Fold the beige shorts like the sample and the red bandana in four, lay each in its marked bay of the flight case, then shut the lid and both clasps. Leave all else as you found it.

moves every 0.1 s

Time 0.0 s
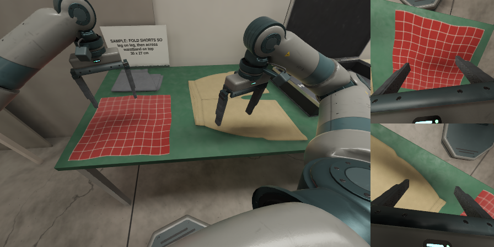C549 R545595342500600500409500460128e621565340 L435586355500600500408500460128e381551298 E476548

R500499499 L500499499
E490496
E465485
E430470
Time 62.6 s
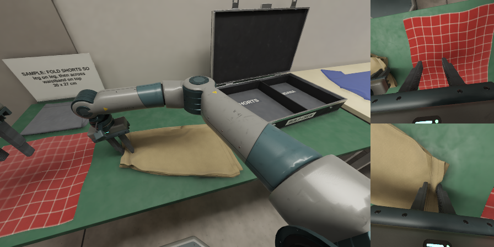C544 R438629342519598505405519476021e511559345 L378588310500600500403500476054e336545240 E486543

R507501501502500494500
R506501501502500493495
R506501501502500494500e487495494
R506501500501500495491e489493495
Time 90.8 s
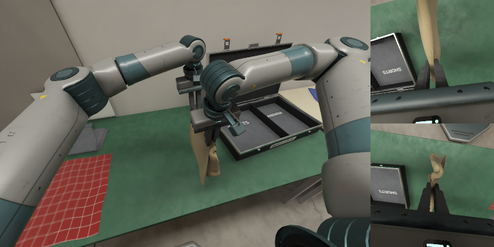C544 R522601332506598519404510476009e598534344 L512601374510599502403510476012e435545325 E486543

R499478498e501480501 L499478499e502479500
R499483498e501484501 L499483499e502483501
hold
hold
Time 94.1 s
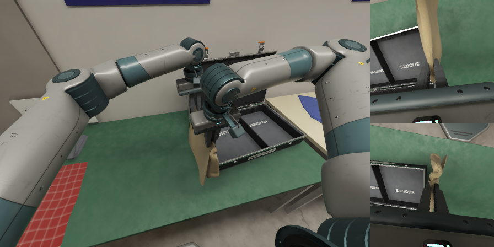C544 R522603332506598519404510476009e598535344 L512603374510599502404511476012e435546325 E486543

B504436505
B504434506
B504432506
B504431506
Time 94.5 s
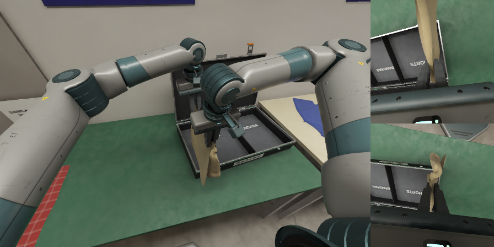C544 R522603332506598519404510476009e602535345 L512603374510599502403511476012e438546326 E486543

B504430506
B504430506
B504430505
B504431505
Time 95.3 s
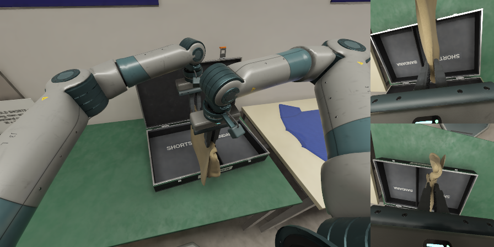C544 R522603332506598519403510476009e597535344 L512603374510599502403510476012e434546325 E486543

B503442505
B503445504
B503449504
B503453504
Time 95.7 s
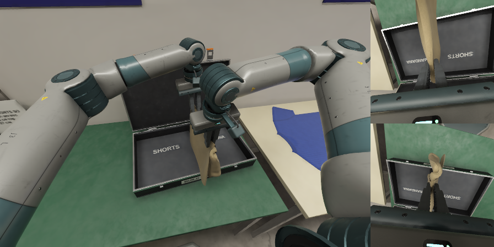C544 R522603332506598519403510476009e597535344 L511603374510599502403510476012e434546325 E486543

B502457504
B502462503
B502468503
B501473502
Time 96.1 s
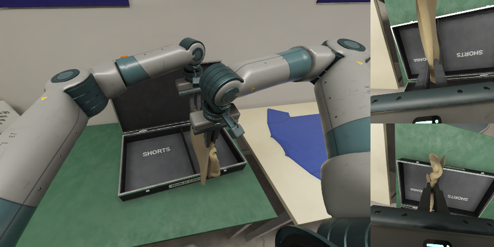C544 R521603332505598519403510476009e598535345 L511603374510599502403510476012e435546325 E486543

B501478502
B501484501
B501490501
hold
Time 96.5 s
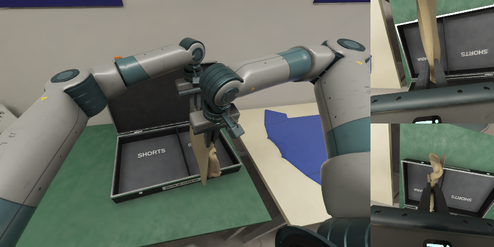C544 R521603332505598519403510476009e597535344 L511603374510599502403510476012e433546324 E486543

hold
hold
R499499498 L499499498
hold
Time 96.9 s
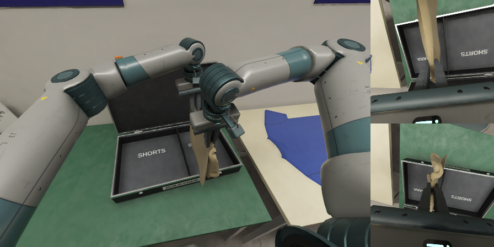C544 R522602332506598519404511476009e598535344 L512603374511599502404511476012e435546325 E486543

hold
hold
hold
hold
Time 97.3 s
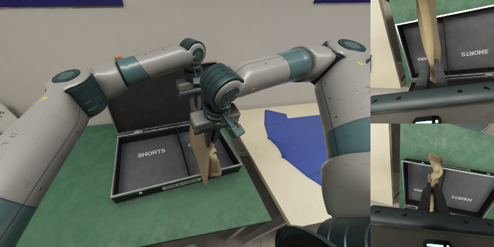C544 R522603332506598519403510476009e598535344 L512603374510599502403510476012e434546325 E486543

hold
hold
hold
hold
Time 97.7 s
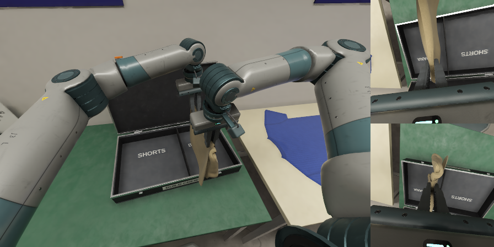C544 R522603332506598519404510476009e598535344 L512603374510599502404511476012e435546325 E486543

hold
hold
hold
hold
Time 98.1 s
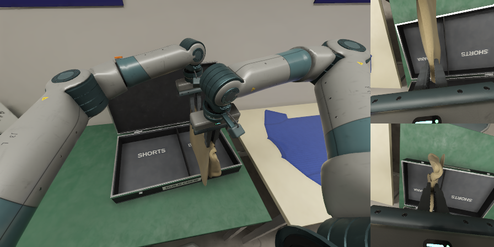C544 R522603332506598519404510476009e598535344 L512603374510599502403511476012e435546325 E486543

hold
hold
hold
hold
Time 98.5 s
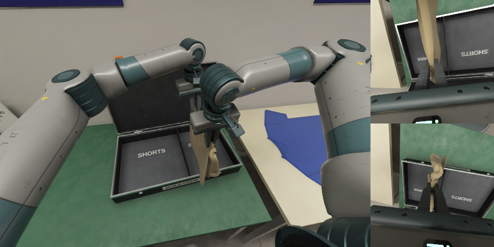C544 R522603332506598519404510476009e598535344 L512603374510599502403511476012e435546325 E486543

hold
hold
hold
hold
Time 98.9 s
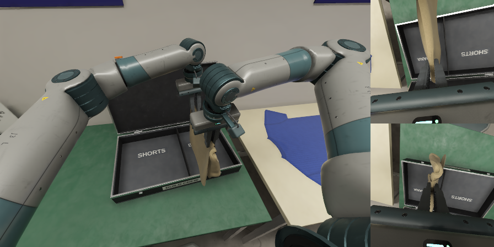C544 R522603332506598519404510476009e598535344 L512603374510599502403511476012e435546325 E486543

hold
hold
hold
hold
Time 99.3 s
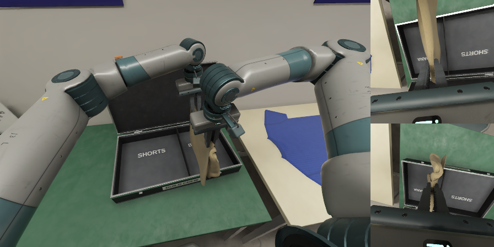C544 R522603332506598519404510476009e598535344 L512603374510599502403511476012e435546325 E486543

hold
hold
hold
R498498499 L497498500
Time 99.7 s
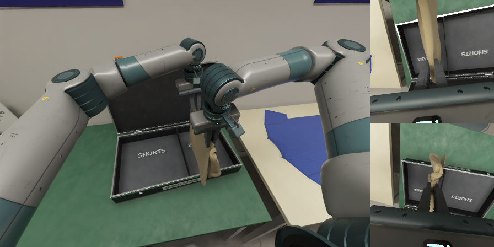C544 R522603332506598519404510476009e598535344 L512603374510599502403511476012e435546325 E486543

R495498501 L495498501
R491498504 L491498505
R486499508 L486498508
R481499512 L481499512
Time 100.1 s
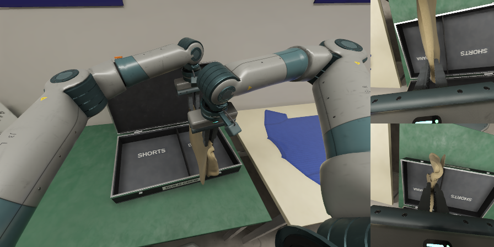C544 R520602333506598519404510476009e596535345 L510603375510599502403511476012e433546325 E486543

R477499515 L476499516
R473499518 L472499519
R470500520 L470499520
R469500520 L469499521
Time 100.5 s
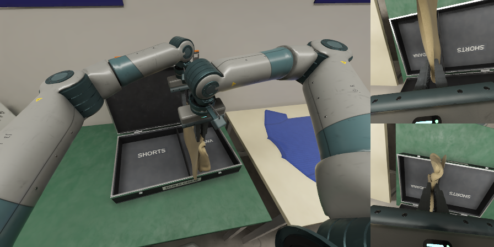C544 R512603339506598519404511476009e590536348 L502603381510599502403511476012e431546324 E486543

R470500520 L470500520
R472500519 L472500519
R473501518 L473500518
R475501516e479501505 L475500517
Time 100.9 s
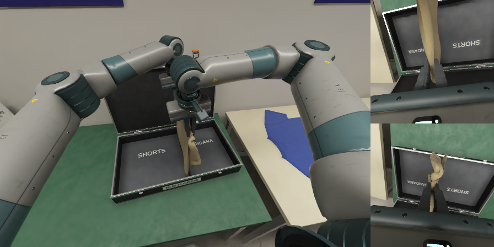C544 R505603345506598519404511476009e582537350 L494603387511599502403511476012e429547324 E486543

R476501515 L476501516
R478501514 L477501514
R479502513 L479501513
R481503512 L481502512
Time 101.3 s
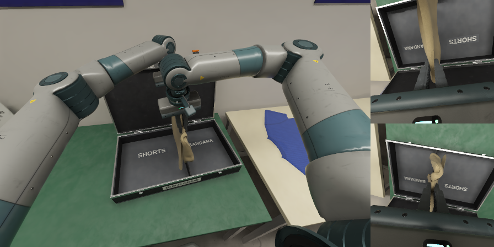C544 R497604350506598519404511476009e576537351 L487604393511599502403511476012e428547324 E486543

R483504511 L483504511
R485510510 L484510510
R486516508 L485516508e504507502
R488524506 L488524506e501511500
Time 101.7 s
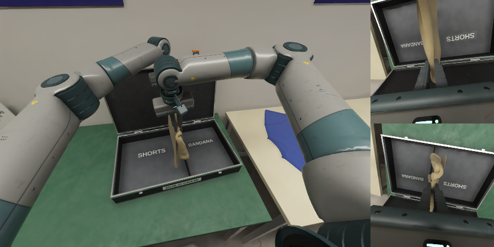C544 R492607355506598519404511476009e571539352 L481607397510599502403511476012e428549324 E486543

R490529504 L490528504
R494531502 L493530502
R496531499 L495530500
R498529498 L497528499
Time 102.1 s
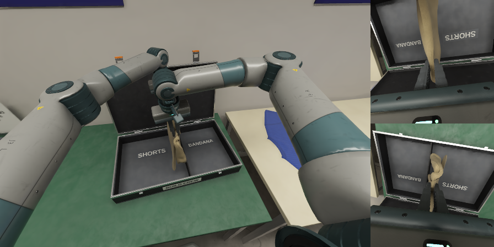C544 R489617356506598519404511476009e569545353 L479617398510599502403511476012e427554324 E486543

R498526498 L498525498
R499521498 L499521498
R499517498 L499517498
R500512498 L499512498
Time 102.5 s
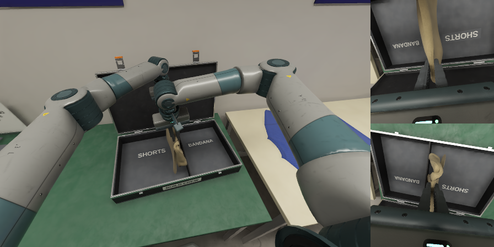C544 R489625356506598519404510476009e568550354 L479625398510599502403511476012e426558324 E486543

R500508498 L499507498
L499504498
hold
R499500498
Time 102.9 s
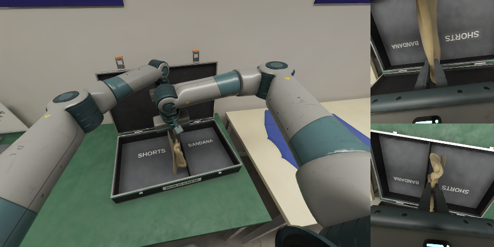C544 R489627356506598519404510476009e568551354 L479627398510599502403511476012e426560324 E486543

R499499498
hold
hold
hold
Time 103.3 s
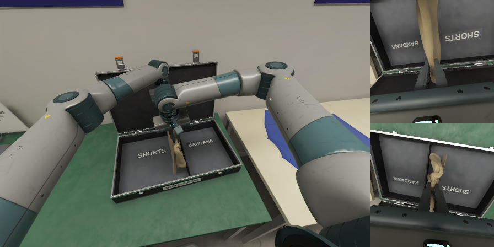C544 R489627356506598519404510476009e568552354 L479627398510599502403511476012e426560324 E486543

hold
hold
hold
hold
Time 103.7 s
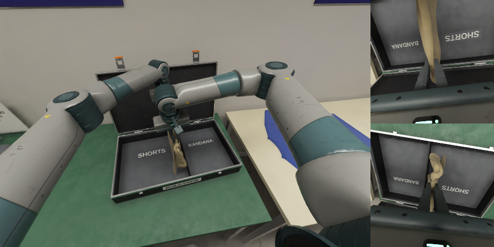C544 R489627356506598519404510476009e568552354 L479627398510599502403511476012e426560324 E486543

hold
hold
hold
hold
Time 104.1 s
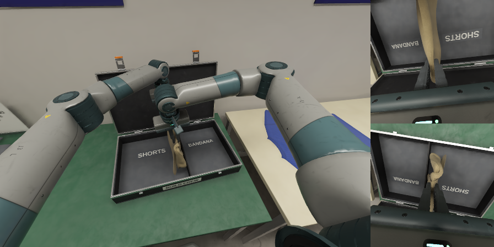C544 R489627356506598519404510476009e568552354 L479627398510599502403511476012e426560324 E486543

hold
hold
R499500498 L498499498
R497501497 L497500498
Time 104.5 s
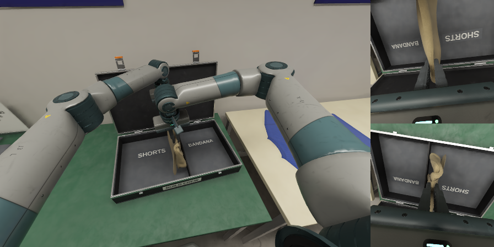C544 R489627356506598519404510476009e568552354 L479627398510599502403511476012e426560324 E486543

R494503497 L494502497
R491505496 L491504496
R488507495 L487507496
R485510495 L485510495
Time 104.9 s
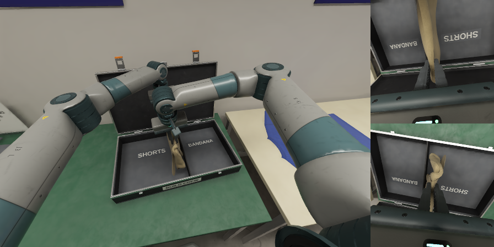C544 R487629356506598519404510476009e566553354 L476629398510599502404511476012e424561323 E486543

R482513494 L481513494
R479516493 L478516493
R477519492 L476519492
R475521492 L475520492e481510495
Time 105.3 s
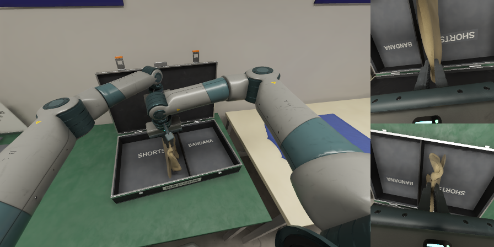C544 R482633355506598519404511476009e559556354 L471633397510599503403511476012e418564322 E486543

R475522492 L475521492
R475523492 L475522492
R475524491 L475523492
R475524492 L475524493
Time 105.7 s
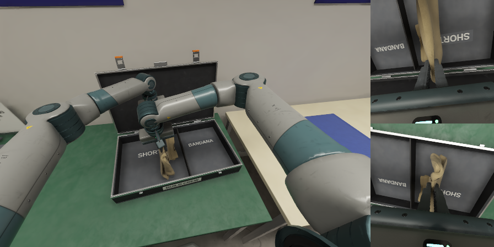C544 R473641352506598519404511476009e551561354 L462641394510599503404511476012e411567320 E486543

R476524492 L476524493
R476524492 L475524493
R476524492 L476524492
R476524492 L476524492
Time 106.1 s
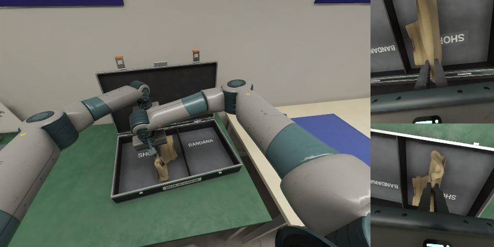C544 R465649350506598519404511476009e543567353 L455649393510599502404511476012e405572317 E486543

R476524492501500500500 L476524492
R476524492501500499500 L476524493501500499500
R477524492501500498500 L476523493501500498500
R477524493 L476523493501500498500
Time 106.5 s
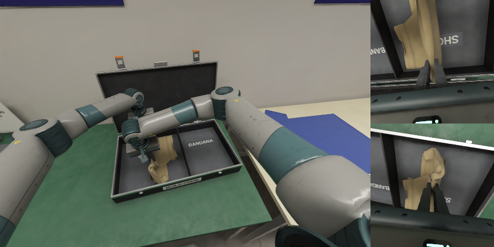C544 R459656349507598520404512476009e534572351 L448656391511599503404511476012e399577314 E486543

R477524493501500498500 L477523493501500497500
R477523493501500498500 L477523493e488513491
R477523492501500497500 L478524493501500497500e489513491
R477524492 L477523493
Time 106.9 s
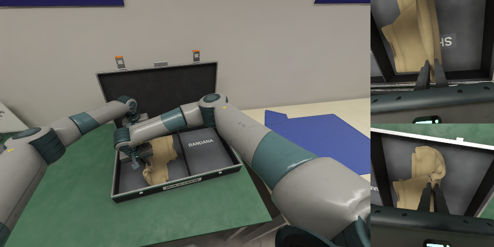C544 R450665347510597520404515477009e524577347 L440665389514599504404515476012e394581310 E486543

R477523492501500498500 L477524493501500497500
R477523493501500498500 L477524493
R478523493501500498500 L478523493501500497500
R479521494501500498500 L480521493
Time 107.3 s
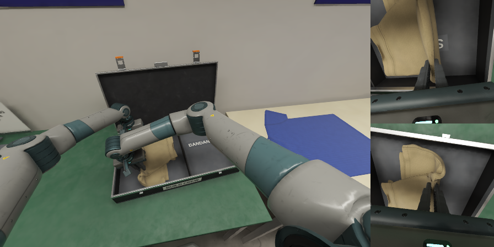C544 R444672345513597521404518477009e515582342 L433672387517598504404517476012e390586307 E486543

R481519494501499498500 L482519494501500498500
R484516495 L484516495
R487514495 L488513496501500499500
R490511496500500499500 L490510496500500499500
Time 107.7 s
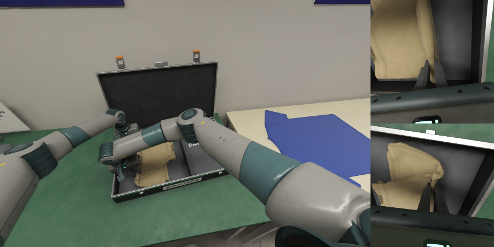C544 R438678344515596522405520477009e507586337 L427678386519598505405520477012e388590304 E486543

R493508497 L493507497500500499500
R495505498 L495505498
R498503498500500500500 L497503498
hold
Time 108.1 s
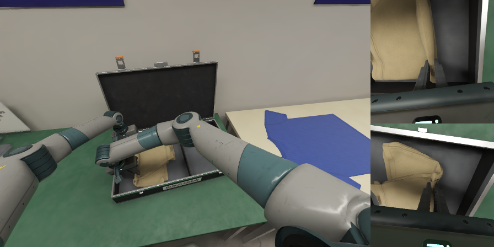C544 R435680343516596522405521477009e504587335 L425681385521598505405521477012e387591303 E486543

hold
hold
hold
R499502498500500501514 L499502499500500501515
R497504498499500501517 L497504499500500501514
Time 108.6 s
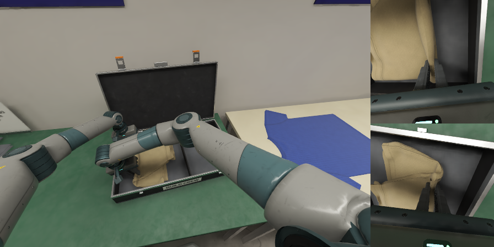C544 R435681343516596522405521477023e504587335 L424681385521598505405521477016e387591303 E486543

R496505498499500502500 L496505498500500502500
R496503498499500502508 L497503498500500502507
R496502498500500503500 L496502498500500503500
R496501498500500503507 L495501497500500503508
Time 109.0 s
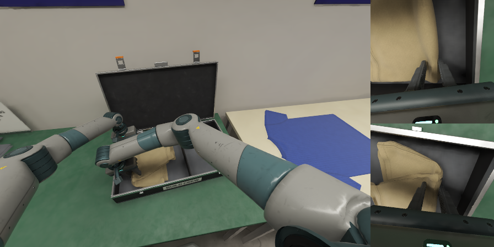C544 R433682342514597521405519477034e503588334 L423683385519598505405519477033e387592303 E486543

R495501498500500503500 L495501497499500503500
R494500498499500503507 L494500497499500503507
R494500498499500503500 L494500498499500503500
R494500498499500503508 L495500498499500503508
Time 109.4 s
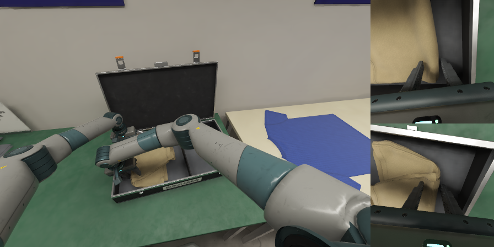C544 R431683342512597521404516477048e503589334 L421683384516599504404516476048e387591303 E486543

R495500498499500503500 L495500498499500504500
R497499498499500504500 L497499498
R498495498 L498495497500500504500
R500490498500500503500 L499490497
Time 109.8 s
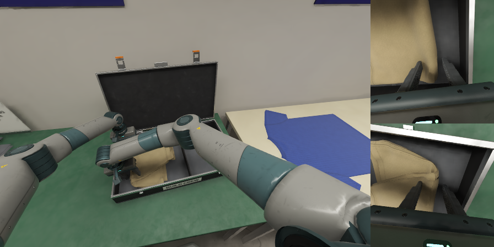C544 R429683341508598520404513476056e504589334 L419683384513599503404513476056e387591303 E486543

R500482499500500503500 L499481497499500503500e498487504
R501475498500500503500 L500474497499500503500
R501469498499500503500 L501468498499500503500
R502467497499500503500 L502467497499500503500
